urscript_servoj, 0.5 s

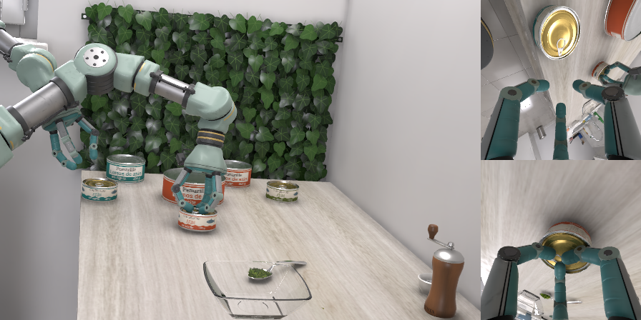R joints 127 9 120 73 -2 91 137, 405 -557 36, -29 -10 -95, 70 -70 -14, 14, tips 0 -17 133, 9 5 127, -15 7 134. L joints 140 -9 -109 97 -47 34 51, 334 -267 107, 6 -60 -80, 90 -32 30, 44, tips 0 30 146, 25 -15 146, -26 -15 147. Torso joints 192. Camera -889 -1479 523, 82 52 -22, 55 -83 10
servoj([2.2086, 0.1553, 2.0905, 1.2696, -0.0423, 1.5908, 2.3946]) # right
rq_move(231) # right
set_thumb([0.000, -0.017, 0.133]) # right
set_index([0.009, 0.005, 0.127]) # right
set_middle([-0.015, 0.007, 0.134]) # right
servoj([2.4508, -0.1516, -1.9016, 1.6865, -0.8214, 0.5922, 0.8949]) # left
rq_move(177) # left
set_thumb([0.000, 0.030, 0.146]) # left
set_index([0.025, -0.015, 0.146]) # left
set_middle([-0.026, -0.015, 0.147]) # left
set_torso([0.192])

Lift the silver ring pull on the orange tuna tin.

servoj([2.1577, 0.1577, 2.0936, 1.2667, -0.0534, 1.5916, 2.4064]) # right
rq_move(252) # right
set_thumb([0.000, 0.002, 0.117]) # right
set_index([-0.011, -0.006, 0.111]) # right
set_middle([0.010, -0.006, 0.109]) # right
servoj([2.4500, -0.1536, -1.9005, 1.6817, -0.8211, 0.5967, 0.8925]) # left
set_thumb([0.000, 0.030, 0.147]) # left
set_index([0.026, -0.015, 0.146]) # left
set_middle([-0.026, -0.015, 0.146]) # left
